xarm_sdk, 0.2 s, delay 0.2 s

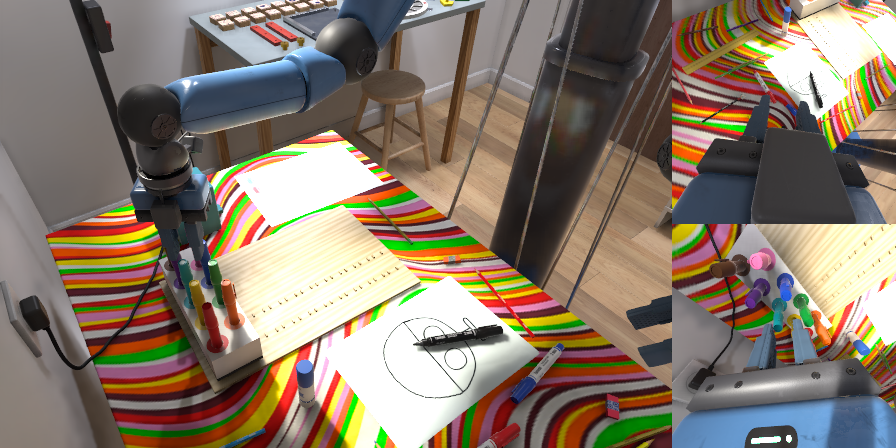R 651 -303 185, 3 2 -100, -66 75 0, 26. L 429 269 247, 38 -66 -65, -86 -50 0, 40. Base. Camera 905 205 711, -57 -47 -67, -64 77 0
right.set_servo_cartesian([650.6, -303.4, 184.7, -179.8, 2.1, -138.9])
right.set_gripper_position(237)
left.set_servo_cartesian([429.1, 269.2, 246.9, 179.8, -49.5, -59.5])
left.set_gripper_position(360)
base.move(0.0, 0.0, 0.0)

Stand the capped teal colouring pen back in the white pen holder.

right.set_servo_cartesian([576.9, -290.7, 221.0, -179.8, 11.5, -144.6])
left.set_servo_cartesian([428.6, 269.1, 247.2, 179.8, -49.5, -59.5])
base.move(0.0, -0.1, 0.0)
